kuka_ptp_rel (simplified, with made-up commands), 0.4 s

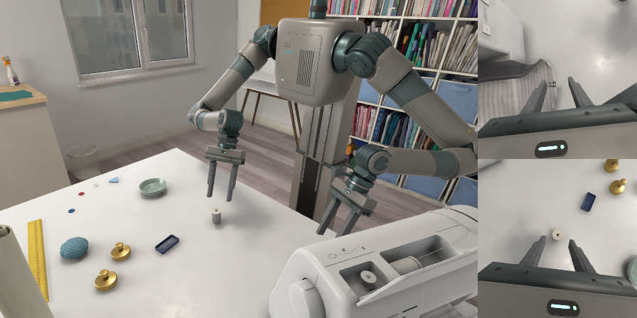R joints 44 13 -70 111 -150 92 45, 529 79 96, 35 24 -91, 57 -82 0, 60. L joints -32 49 10 137 -142 74 13, 368 411 75, 42 -6 -91, -28 -96 -7, 56. Torso joints 923. Camera 947 741 654, -53 -71 -47, -81 59 2

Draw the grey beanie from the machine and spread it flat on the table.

L: PTP_REL {A1 0.07, A2 -0.30, A3 -0.42, A4 -1.83, A5 -0.10, A6 -1.47, A7 -1.13}
